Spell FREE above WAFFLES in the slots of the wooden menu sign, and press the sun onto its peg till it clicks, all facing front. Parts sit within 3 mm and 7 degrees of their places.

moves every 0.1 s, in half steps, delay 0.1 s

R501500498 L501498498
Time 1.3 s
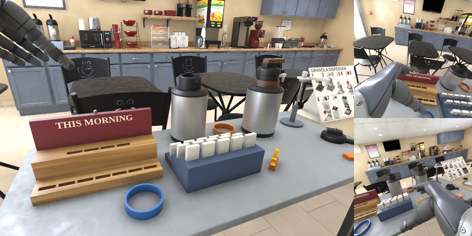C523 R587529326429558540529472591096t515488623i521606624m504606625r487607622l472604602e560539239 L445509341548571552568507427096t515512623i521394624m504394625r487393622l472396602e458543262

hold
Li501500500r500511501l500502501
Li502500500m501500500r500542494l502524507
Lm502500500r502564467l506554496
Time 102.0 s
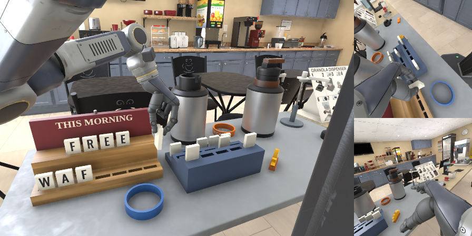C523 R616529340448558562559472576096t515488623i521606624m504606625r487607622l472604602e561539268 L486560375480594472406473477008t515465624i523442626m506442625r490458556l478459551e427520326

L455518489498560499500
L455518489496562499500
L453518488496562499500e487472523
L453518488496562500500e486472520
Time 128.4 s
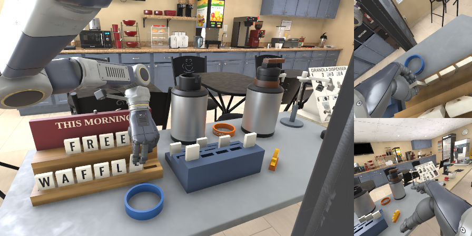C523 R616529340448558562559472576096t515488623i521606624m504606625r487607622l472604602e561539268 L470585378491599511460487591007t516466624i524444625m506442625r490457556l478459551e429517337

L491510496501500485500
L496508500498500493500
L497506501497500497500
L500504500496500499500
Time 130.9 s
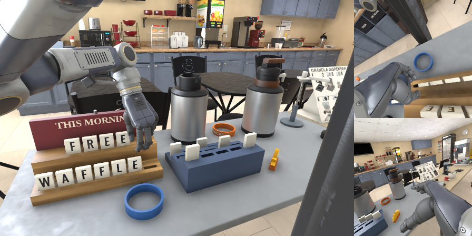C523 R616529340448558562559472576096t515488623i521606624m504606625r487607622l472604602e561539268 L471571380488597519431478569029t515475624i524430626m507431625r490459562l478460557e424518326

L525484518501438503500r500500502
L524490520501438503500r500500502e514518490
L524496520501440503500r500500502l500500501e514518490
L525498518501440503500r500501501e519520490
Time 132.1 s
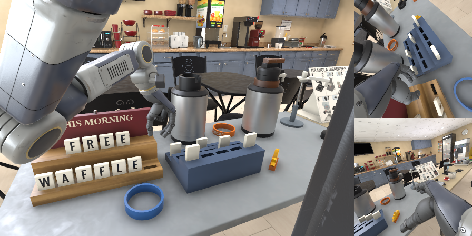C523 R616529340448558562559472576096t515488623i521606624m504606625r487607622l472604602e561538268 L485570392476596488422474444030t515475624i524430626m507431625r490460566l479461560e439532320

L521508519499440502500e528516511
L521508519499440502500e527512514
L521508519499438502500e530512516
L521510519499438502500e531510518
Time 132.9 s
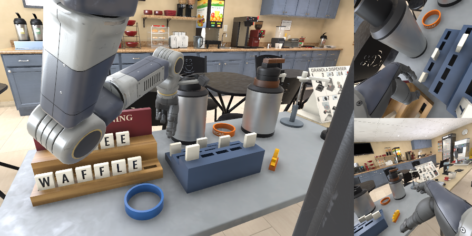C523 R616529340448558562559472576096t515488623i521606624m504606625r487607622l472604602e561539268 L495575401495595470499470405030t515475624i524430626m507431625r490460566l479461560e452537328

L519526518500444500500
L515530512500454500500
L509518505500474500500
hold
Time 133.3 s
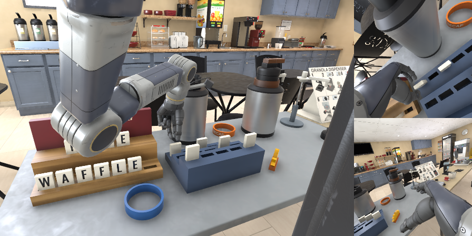C523 R616529340448558562559472576096t515488623i521606624m504606625r487607622l472604602e561539268 L499580404506595470534469411030t515475624i524430626m507431625r490460566l479461560e458537334

L498498499500498500500
hold
hold
L501516498t500496500i499505500m500504500
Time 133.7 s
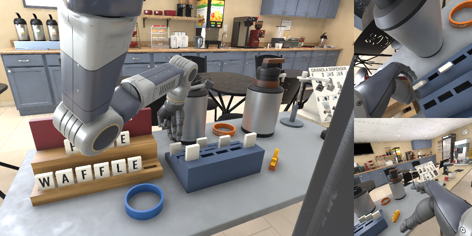C523 R616529340448558562559472576096t515488623i521606624m504606625r487607622l472604602e561539268 L499581405507595469536469412030t515475624i524430626m507431625r490460566l479461560e458537335

L499532497t500495500i499506500m500505500
L499536497t499495500i500506500
L499530497t499495500i500506500m500505500
L501520498t500496500i500506500m500505500e497500497
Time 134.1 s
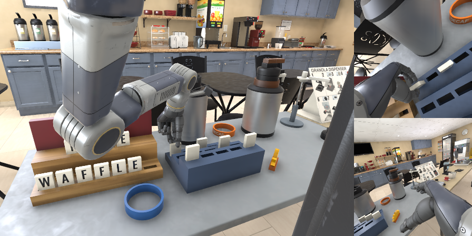C523 R616529340448558562559472576096t515488623i521606624m504606625r487607622l472604602e561539268 L499587405507595469536469412019t515471624i524436626m507435625r490460566l479461560e459538333

L501510498t500495500i500506500m500505500
Lt500495500i500506500m500505500
Lt500500499i500502500m500505500
Lt500500499i500501499m500505500
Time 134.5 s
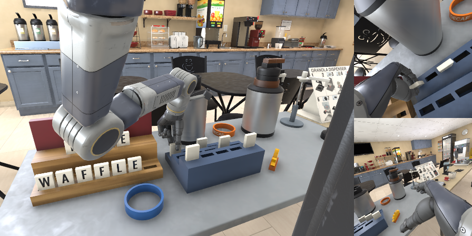C523 R616529340448558562559472576096t515488623i521606624m504606625r487607622l472604602e561539268 L499589405507595469536469412011t515467625i524442626m507441625r490460566l479461560e459538333

Lt500494498i499504498m500501499
L499490497t501489497i499506498m499501498r500500498l500499498
L499476497t501484496i499507498m499503498r500500497l501500497
L499458497500502500500m499505498
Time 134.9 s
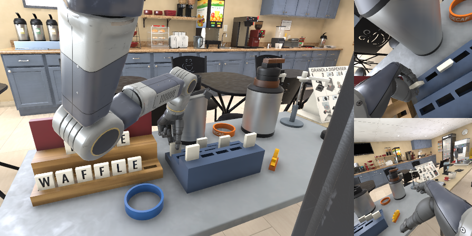C523 R616529340448558562559472576096t515488623i521606624m504606625r487607622l472604602e561539268 L499588404507595470536469412009t515467624i524442626m506442625r490460565l479461559e459538332

L500446496500510500500t501487497i498508498r500500497l501500497
L498452493501530498500t501489497m500506497r500500497
L497462492501550496500i498509497l500500498e475494493
L494472489501558496500r500500497l500500498e472494489
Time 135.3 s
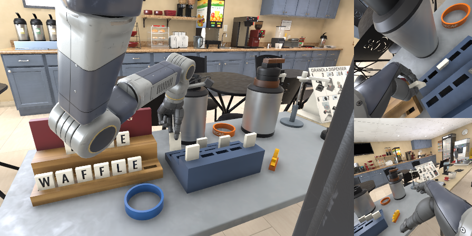C523 R616529340448558562559472576096t515488623i521606624m504606625r487607622l472604602e561539268 L499578404503595469521469407008t514465624i524442626m506441625r490460562l479461555e457537333

L490478486501558496500e473494486
L492484482501560496500t502489497r500500497l500499498e476494484
L492488482501560498500
L492490482499558497500
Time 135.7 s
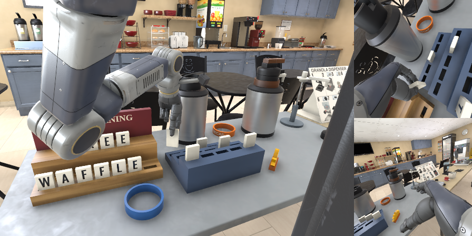C523 R616529340448558562559472576096t515488623i521606624m504606625r487607622l472604602e561539268 L497574401492596472478471407008t514465624i524443626m506442625r491460559l479460553e451536330

L490492481500558496500i499507497r500499498l500499498
L489494483500560496500
L490496481500560496500e470484501
L490498481499560497500r499498499l500499499
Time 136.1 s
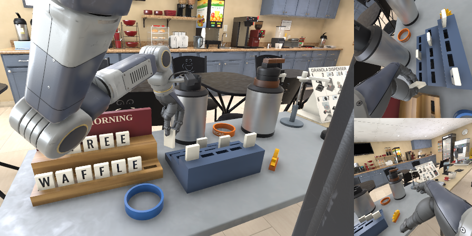C523 R616529340448558562559472576096t515488623i521606624m504606625r487607622l472604602e561539268 L494572397482596478439471426008t514465624i524443626m507442625r491460557l478459551e446534328

L488500480499560497500
L490500481497558497500
L490500481497558497500
L490502481497560497500
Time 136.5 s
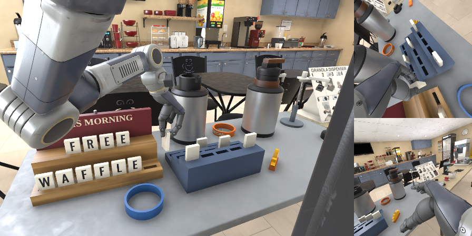C523 R616529340448558562559472576096t515488623i521606624m504606625r487607622l472604602e561539268 L492572394476596486412472461008t514465624i524443626m507442625r490458556l478458551e441531329

L489502483496560499500
L489502483496560499500
L490502481496558499500e484476524
L488502480498558499500
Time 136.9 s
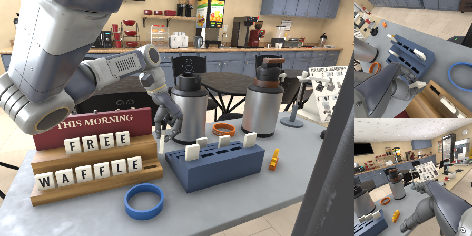C523 R616529340448558562559472576096t515488623i521606624m504606625r487607622l472604602e561539268 L489573391473596495404474505008t514465624i524443626m507442625r490458556l478458551e437527334

L488504480498560499500
L488504480496560500500
L488504480496558500500
L486506482496558500500
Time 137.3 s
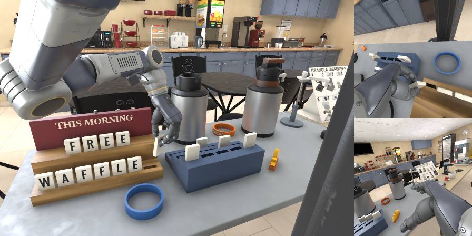C523 R616529340448558562559472576096t515488623i521606624m504606625r487607622l472604602e561538268 L487574387473596505416474547008t514465624i524443626m507442625r490458556l478458551e435522339

L486508480497560501500
L486510482497558501500e494480521
L486512482497558501500t503488497m499506497r500499500e494480521
L486518486497554503500
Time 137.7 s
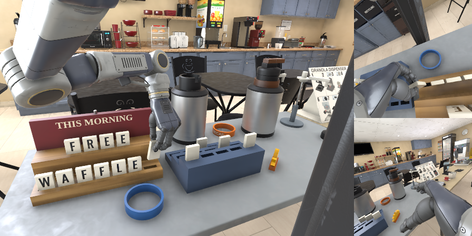C523 R616529340448558562559472576096t515488623i521606624m504606625r487607622l472604602e561538268 L484576384477596514445475580008t514465624i524443626m507442625r490458556l478458551e434518343

L488522491497546503500
L493514495497528501500
hold
hold
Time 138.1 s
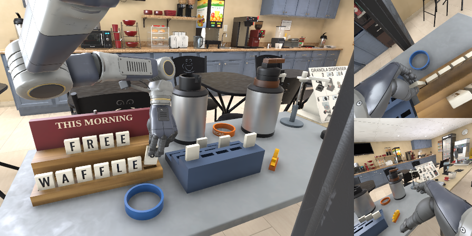C523 R616529340448558562559472576096t515488623i521606624m504606625r487607622l472604602e561539268 L482580382481596519470476592008t515465625i525443626m506442625r490457556l478458550e434516346

L500504496504492500500
L500512494508488501500
L500512494
L501508498503498499500
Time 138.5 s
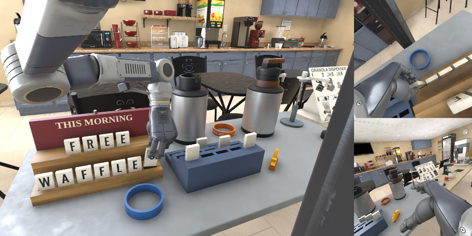C523 R616529340448558562559472576096t515488623i521606624m504606625r487607622l472604602e561539268 L482582382479596521465473590008t515465625i525443626m506442625r490457556l478458550e434517344

L503506499
L503504499
L504502500
L504502500
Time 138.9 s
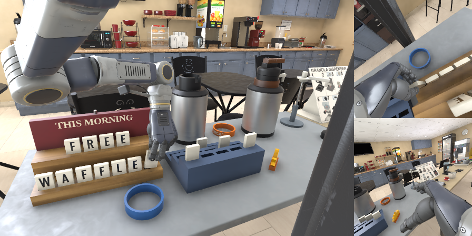C523 R616529340448558562559472576096t515488623i521606624m504606625r487607622l472604602e561539268 L482583382480596521465473590008t515465625i525443626m506442625r490457556l478458550e434518344

L501504498501500496500
L497504497504500491500
L491506495506502485500
L487508495505502481500
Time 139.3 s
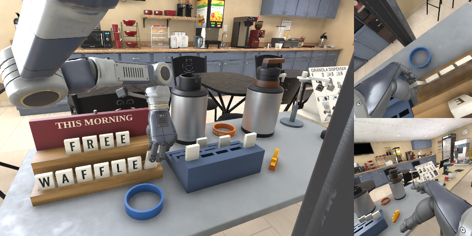C523 R616529340448558562559472576096t515488623i521606624m504606625r487607622l472604602e561539268 L482584382484596523464473589008t515465625i525443626m506442625r490457556l478458550e433519342

L486510497503500482500i498508497
L490510498501500485500
L494508500499500491500
L498506499495500496500
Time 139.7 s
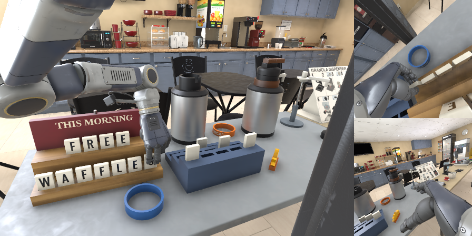C523 R616529340448558562559472576096t515488623i521606624m504606625r487607622l472604602e561539268 L480587382497597525461476589008t515466625i524443626m506442625r490457556l478458550e431520335

L500504500
hold
hold
hold
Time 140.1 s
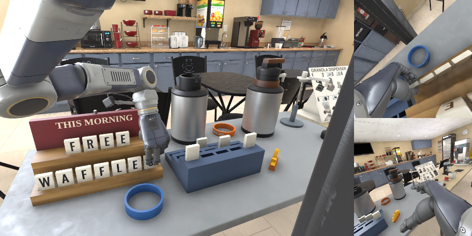C523 R616529340448558562559472576096t515488623i521606624m504606625r487607622l472604602e561539268 L479587382498597523461478589008t515466625i524443626m506442624r490457556l478458550e431520335

Lt500494498i499504499m500502499
L501502498502500501500t499500500i500501500m500501500
L501502496515500506500t500502500i500498500m500498500
L503498493524500509500t500502500i500497500m500497500
L502482494517500506500t501503500i500495500m500495500
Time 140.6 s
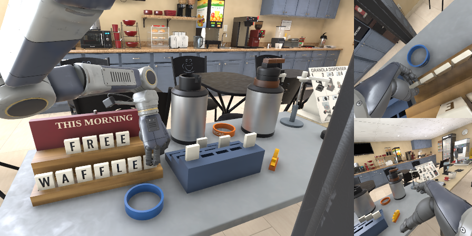C523 R616529340448558562559472576096t515488623i521606624m504606625r487607622l472604602e561539268 L479588382496596527461473588010t515468625i525442626m506442624r490457556l478458550e430521334

L501464496506500502500t500507500i500491500m500492501r500501502l500501501
L503440499t500508500i500491500m500492501r500500504l501502505e486480510
L511420500501498498500r500501504l500501504e487476518
L536418505499494497500t500502499i499497500r500502506l501502504e502482535
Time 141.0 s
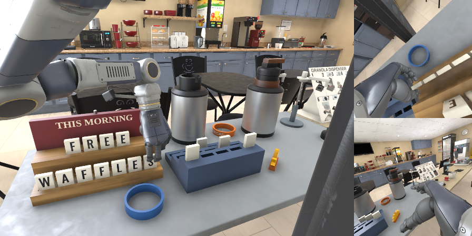C523 R616529340448558562559472576096t515488623i521606624m504606625r487607622l472604602e561539268 L480580382493594534462466586024t515474625i524434626m506434625r490458558l478459552e428519332

L564428507497490497500m500499500r500502505l500501504
L587450512496490494500r500501504l501501504
L599472514497488492500
L604486514497486492500r500500502
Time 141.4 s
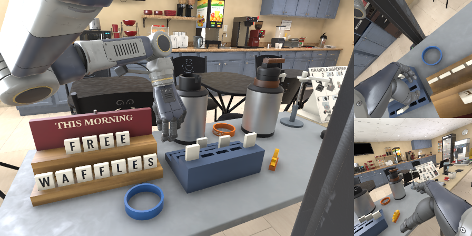C523 R616529340448558562559472576096t515488623i521606624m504606625r487607622l472604602e561539268 L492565384494594532456469584029t515476624i524431626m506431625r490460564l478461557e432517342

L606494515498486493500l500500501
L606498515499486491500e560502551
L604498514497486490500l500500501e559498546
L603496516497484490500e562498541
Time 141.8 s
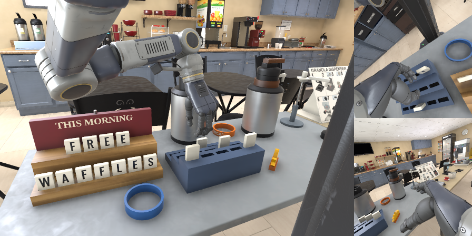C523 R616529340448558562559472576096t515488623i521606624m504606625r487607622l472604602e561539268 L516563387496596529445473579029t515476624i523431626m506431625r490460566l479461559e445518354

L605498517500484489500e565498538
L605498517500484489500
L603498516500484489500
L603498516500484489500
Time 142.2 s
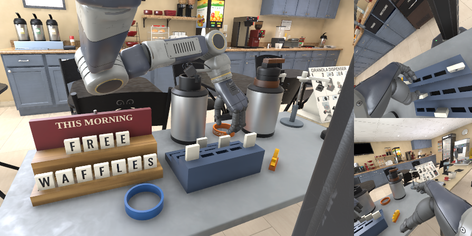C523 R616529340448558562559472576096t515488623i521606624m504606625r487607622l472604602e561539268 L539563391499596527435479573029t515476624i523431626m506431625r490460566l479461560e459517363

L603498516500484489500
L603496516502486490500e571482523
L602500518502486490500e574478520
L599514516502486490500
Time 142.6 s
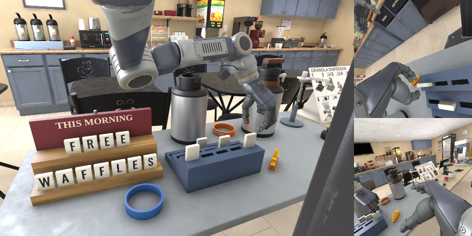C523 R616529340448558562559472576096t515488623i521606624m504606625r487607622l472604602e561539268 L563562394503597526425485565029t515476624i523431626m506431625r490460566l479461560e476515369

L590532515501488492500
L568558513503490493500
L541578509503492493500
L518574505502494494500
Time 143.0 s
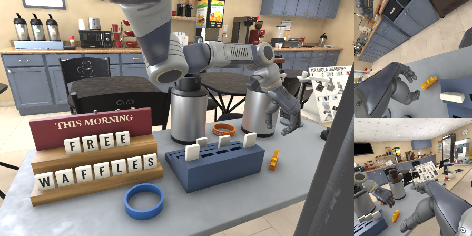C523 R616529340448558562559472576096t515488623i521606624m504606625r487607622l472604602e561538268 L583569398505597525419489557029t515476624i523431626m506431625r490460566l479461560e492513369

L503556503503496497500
L497530503503498497500
hold
hold
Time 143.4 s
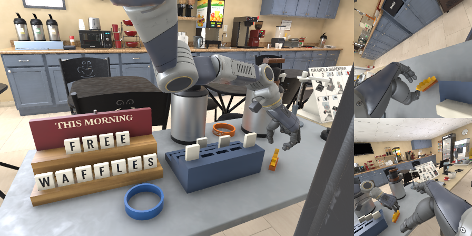C523 R616529340448558562559472576096t515488623i521606624m504606625r487607622l472604602e561538268 L586582398507596527417491555029t515476624i523431626m506431625r490460566l479461560e496517365

L498498499500500500500
hold
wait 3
L496498499
hold
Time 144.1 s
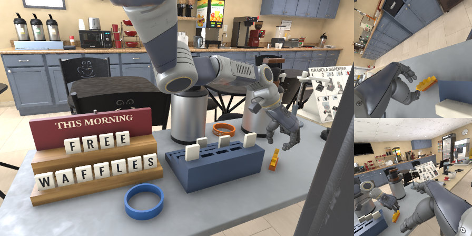C523 R616529340447558562559472576096t515488623i521606624m504606625r487607622l472604602e561538268 L585582399507596527417491554029t515476624i523431626m506431625r490460566l479461560e496517365

L496498499
hold
hold
L500530496
L500558496
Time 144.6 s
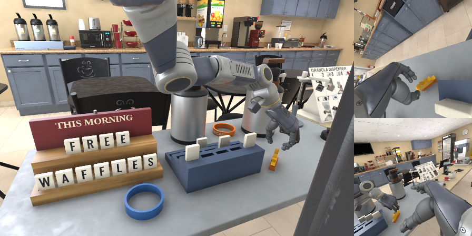C523 R616529340448558562559472576096t515488623i521606624m504606625r487607622l472604602e561538268 L585582399507596527417491554029t515476624i523431626m506431625r490460566l479461560e496517365

L500554496
L499532497
L497512497
hold
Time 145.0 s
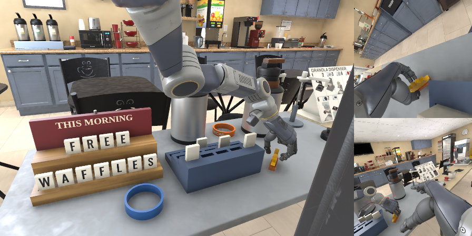C523 R616529340448558562559472576096t515488623i521606624m504606625r487607622l472604602e561538268 L585592398507596526417491554029t515476624i523431626m506431625r490460566l479461560e500519362

L498498499
hold
hold
Lt500497500i500505500m500504500
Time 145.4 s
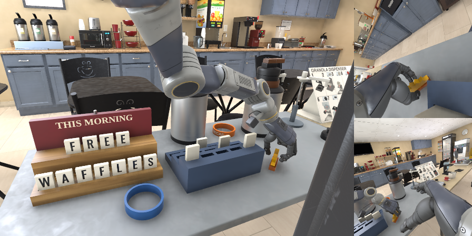C523 R616529340448558562559472576096t515488623i521606624m504606625r487607622l472604602e561538268 L585593398507596527417491554029t515476624i523431626m506431625r490460566l479461560e500519362

Lt500496500i500506500m500505500
Lt500496500i500506500m500505500
Lt500496501i500506500m500505500
Lt500497500i500506500m500505500
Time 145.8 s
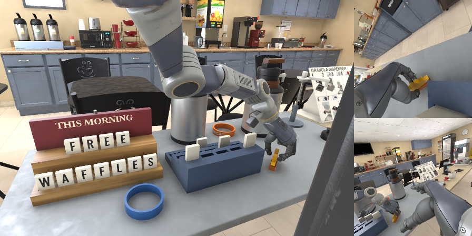C523 R616529340447558562559472576096t515488623i521606624m504606625r487607622l472604602e561538268 L585593398507596527417491554020t515472624i523437626m506436625r490460566l479461560e500519362

Lt500496500i500506500m500505500
Lt500494500i500507500m500505500
Li500507500m500505500
Lt499500500i500502499m500505500
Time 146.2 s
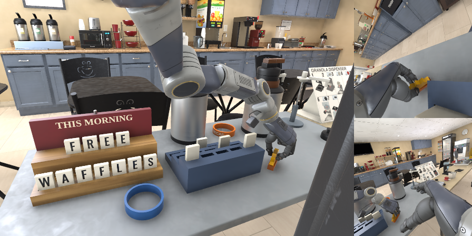C523 R616529340447558562559472576096t515488623i521606624m504606625r487607622l472604602e561538268 L585593398507596527417491554010t515468625i524443626m506442626r490460566l479461560e500519362

L496500499t500496499i499504498m500501499
Lt501491497i499505498m500502498r500500499l500500499
Lt502486496i499506498m500503498r500500497l501500497
L499496497t502485496i499507498m500505498
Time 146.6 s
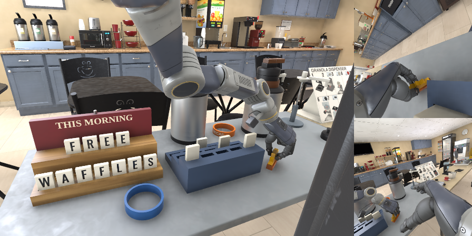C523 R616529340447558562559472576096t515488623i521606624m504606625r487607622l472604602e561538268 L585593398507596527417491554008t515468625i524445626m506443625r490460566l478461559e500519362

L499484497r500500497e492492510
L498466499500498500500t501487496m500506497r500500497l501499497
L500438500500492500500t501488496i498508497
L499418497500486500500
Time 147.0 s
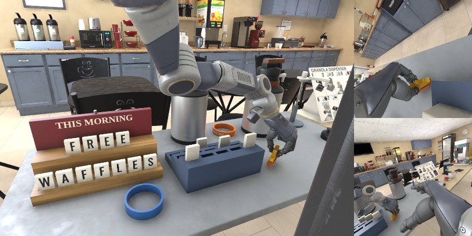C523 R616529340447558562559472576096t515488623i521606624m504606625r487607622l472604602e561538268 L585588398507596527416491553007t515466625i525445626m507443626r490460562l479461556e498518364

L499404497500478500500r500500497l500500498
L494400498500472500500
L479402498500468500500e456484520
L458412499498464499500t502487496r500499498l500499498e445490515
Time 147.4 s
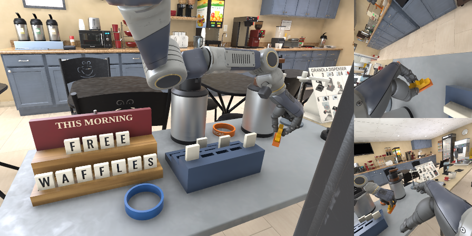C523 R616529340447558562559472576096t515488623i521606624m504606625r487607622l472604602e561538268 L584567398502596528408491538007t515467624i524445626m507443625r490460559l479460553e490515367

L434428498498462499500
L415446498500460500500
L405464498500458500500r499499499l500499499
L400474498498456499500
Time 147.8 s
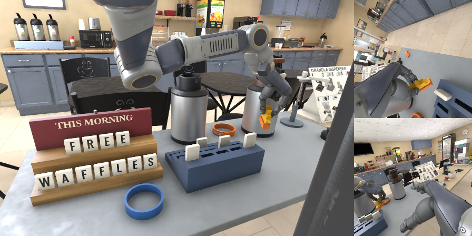C523 R616529340447558562559472576096t515488623i521606624m504606625r487607622l472604602e561539268 L569552398495596527401492509007t515467624i524445626m507443625r490459557l479459552e476516368

L400480498498454499500
L400484498500454500500t503487496r500499499e438526455
L400484498500452500500e444524451
L400484498500450500500e454526448
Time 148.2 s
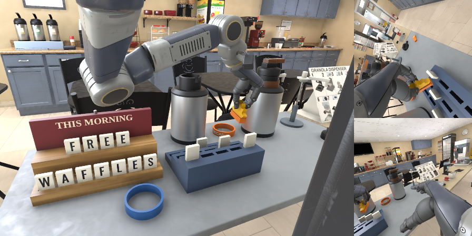C523 R616529340447558562559472576096t515488623i521606624m504606625r487607622l472604602e561539268 L546548398487596524404493474007t515467624i525445626m507443625r490458556l478458551e461522359

L400484498500450500500
L399484500499450502500
L399484500499448502500
L399484500499448502500
